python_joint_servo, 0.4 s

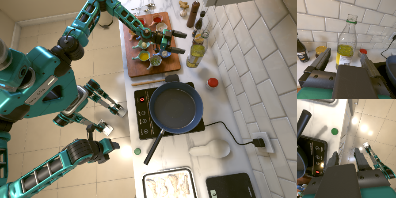R joints 107 20 -97 92 -81 82 -87, 476 -28 166, 15 7 -99, -37 -92 -12, 52. L joints 78 108 -95 109 -13 -29 108, 437 628 177, 87 45 -17, 46 -89 0, 94. Torso joints 231. Camera 615 127 812, -22 20 -96, 80 60 -6
right.servo_j([1.868, 0.356, -1.686, 1.605, -1.411, 1.439, -1.516])
right.gripper.move(0.052)
left.servo_j([1.354, 1.892, -1.666, 1.911, -0.236, -0.502, 1.887])
left.gripper.move(0.094)
torso.move(0.231)

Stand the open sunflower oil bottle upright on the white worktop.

left.servo_j([1.382, 1.674, -1.732, 1.627, -0.336, -0.449, 2.016])
